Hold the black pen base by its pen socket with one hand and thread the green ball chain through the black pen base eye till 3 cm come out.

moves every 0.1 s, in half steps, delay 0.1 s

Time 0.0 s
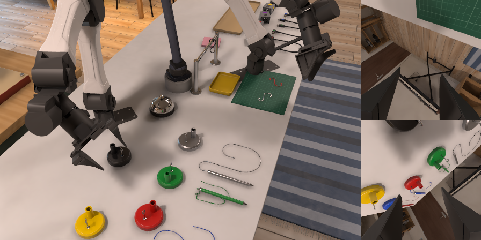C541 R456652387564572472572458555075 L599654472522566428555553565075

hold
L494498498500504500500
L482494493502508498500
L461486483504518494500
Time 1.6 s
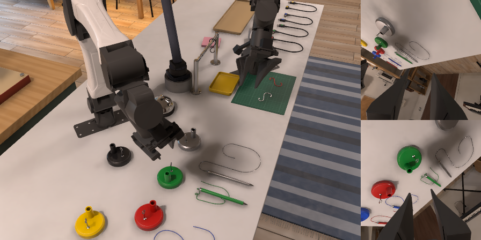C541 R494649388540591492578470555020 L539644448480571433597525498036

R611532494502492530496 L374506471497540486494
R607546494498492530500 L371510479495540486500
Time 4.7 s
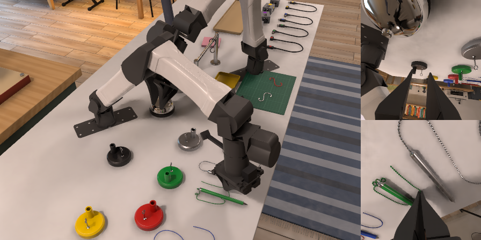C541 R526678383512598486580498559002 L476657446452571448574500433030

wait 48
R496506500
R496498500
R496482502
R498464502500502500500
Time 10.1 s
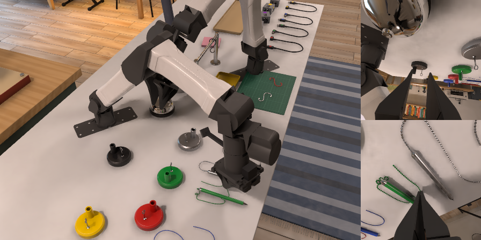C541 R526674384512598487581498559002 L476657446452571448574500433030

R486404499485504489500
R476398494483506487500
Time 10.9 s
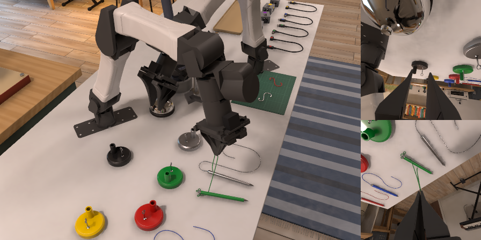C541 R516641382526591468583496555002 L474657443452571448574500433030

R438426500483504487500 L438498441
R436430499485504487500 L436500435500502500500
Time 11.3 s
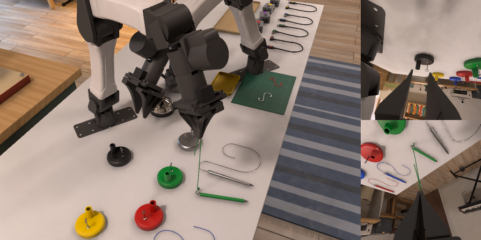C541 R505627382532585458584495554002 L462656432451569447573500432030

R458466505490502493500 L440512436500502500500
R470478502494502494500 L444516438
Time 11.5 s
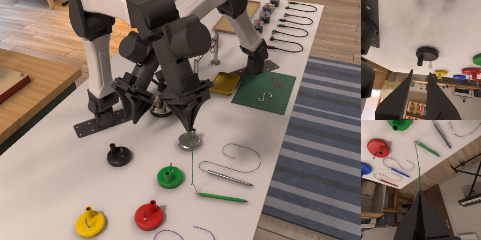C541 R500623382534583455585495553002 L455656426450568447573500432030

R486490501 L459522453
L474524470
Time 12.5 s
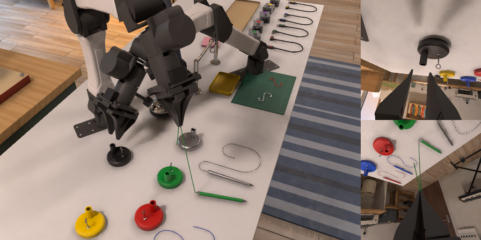C541 R497622382535581453585494552002 L448659418449568447572500431030

hold
hold
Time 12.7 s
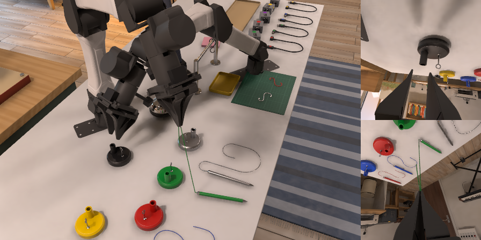C541 R497622382535581453585494552002 L448660418449568447572500431030

hold
hold
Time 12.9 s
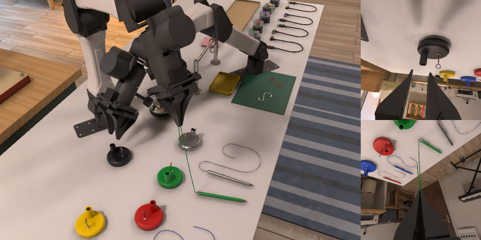C541 R497622382535581453585494552002 L448660418449568447572500431030

hold
hold
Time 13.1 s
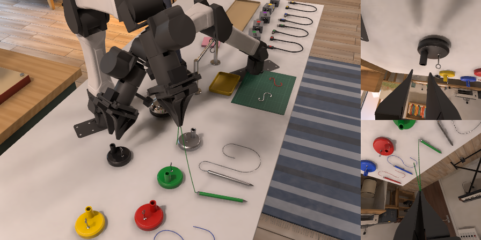C541 R497622382535581453585494552002 L448660418449568447572500431030

hold
hold
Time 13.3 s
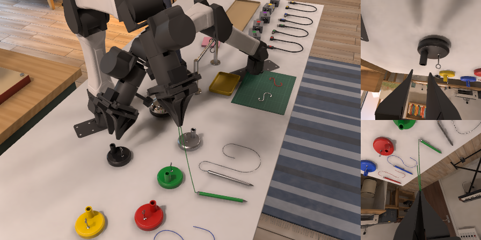C541 R497622382535581453585494552002 L448660418449568447572500431030

hold
hold
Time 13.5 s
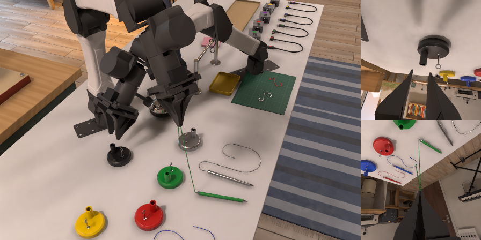C541 R497622382535581453585494552002 L448660418449568447572500431030

hold
hold
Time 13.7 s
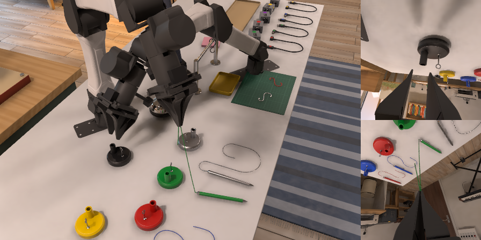C541 R497622382535581453585494552002 L448660418449568447572500431030

hold
L502506496
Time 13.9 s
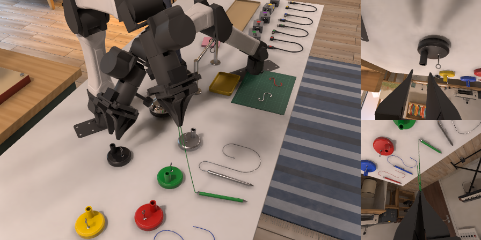C541 R497622382535581453585494552002 L448660418449568447572500431030

L501512492
L497522490498500500500
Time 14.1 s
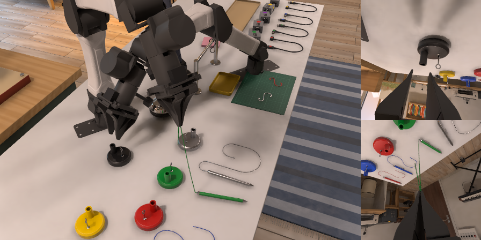C541 R497622382535581453585494552002 L448660417449568447572500431030

L493532487
L493538485
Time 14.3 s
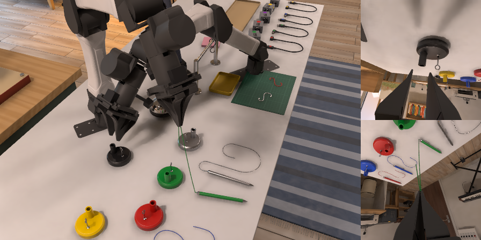C541 R497622382535581453585494552002 L447661417449568447572500431030

L493540489500500498500
L495538490
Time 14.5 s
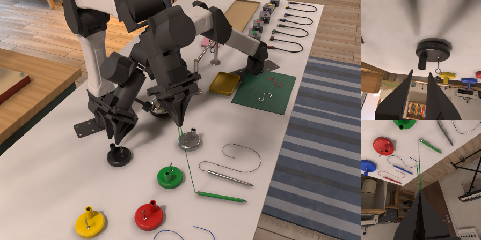C541 R497622382535581453585494552002 L446665416449568447572500431030

L495532488
L493522489
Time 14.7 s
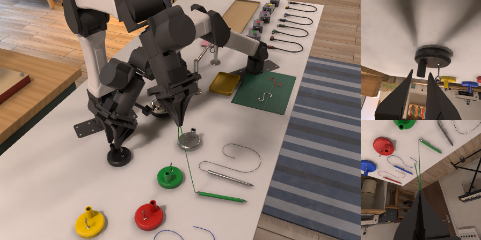C541 R497622382535581453585494552002 L446668415450568447572500431030

L495514490
hold
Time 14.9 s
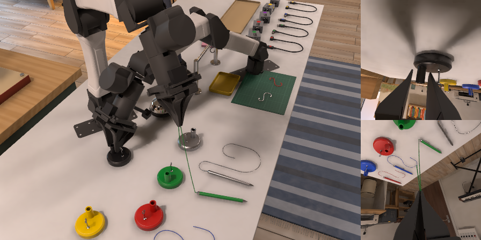C541 R497622382535581453585494552002 L445670415450568447572500431030

L500504494498498500470
hold
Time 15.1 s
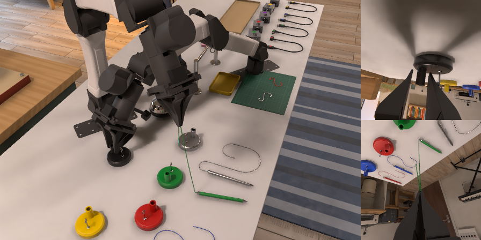C541 R497622382535581453585494552002 L445670415450568447572500431029

hold
L502506494500500498500
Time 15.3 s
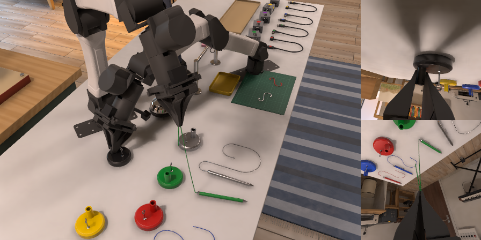C541 R497622382535581453585494552002 L445670414450568446573499431016

L500506496
hold
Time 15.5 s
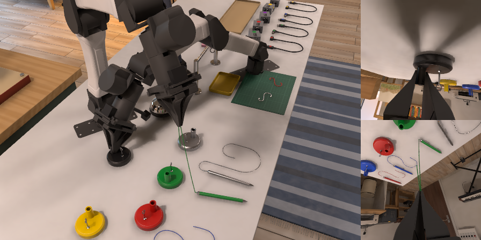C541 R497622382535581453585494552002 L445670414450568447573499431016

hold
hold
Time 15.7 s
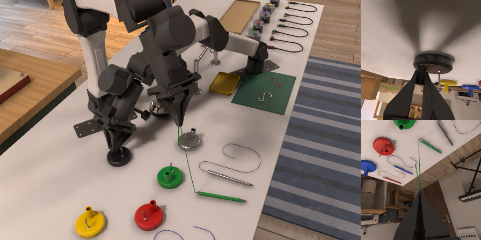C541 R497622382535581453585494552002 L445670414450568447573499431016

hold
hold
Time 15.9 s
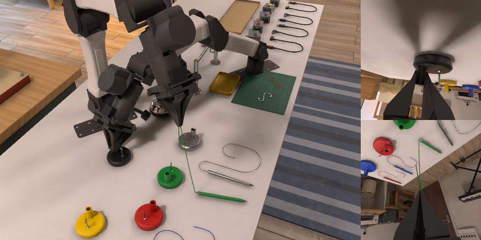C541 R497622382535581453585494552002 L445670414450568447573499431016

L496478494496500504500
R498496500 L495450488493500508500
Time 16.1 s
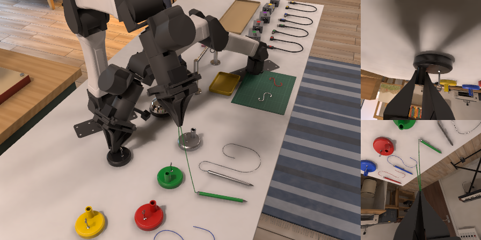C541 R497622382535581453585494552002 L445670414450568447573500431016

R494492498 L495420482489500509500
R490488495 L496388470481496513500
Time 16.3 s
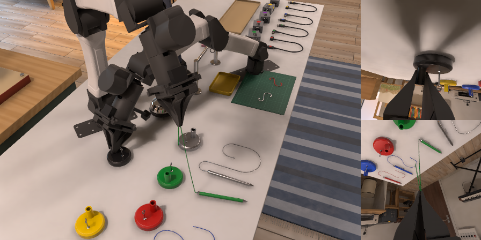C541 R497622382535581453585494552002 L446669414450569447573500431016

R480478493 L497364454463488519500
R471468490 L506356446446480522500
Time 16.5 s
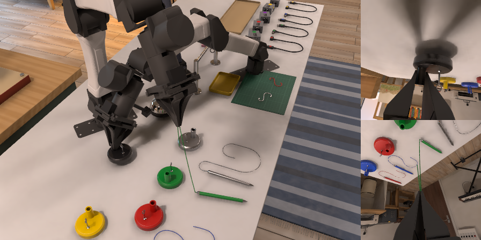C541 R496621382535582454585494552002 L446663413450567444573498432016

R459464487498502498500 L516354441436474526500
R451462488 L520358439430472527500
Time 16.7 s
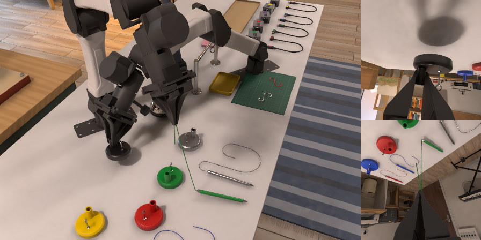C541 R493618381535581453585494552002 L448656409453556432578491438016

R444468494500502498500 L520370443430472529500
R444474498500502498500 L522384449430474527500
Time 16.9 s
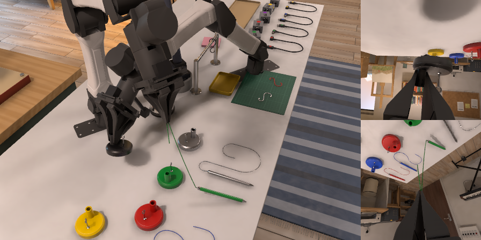C541 R488615379534581453586494551002 L451648403457540419584484448016

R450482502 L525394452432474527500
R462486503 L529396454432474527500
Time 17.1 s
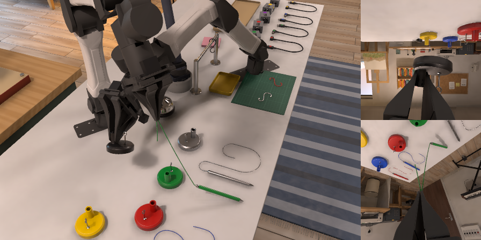C541 R483614379534581453586493550002 L453644399462522410588479458016

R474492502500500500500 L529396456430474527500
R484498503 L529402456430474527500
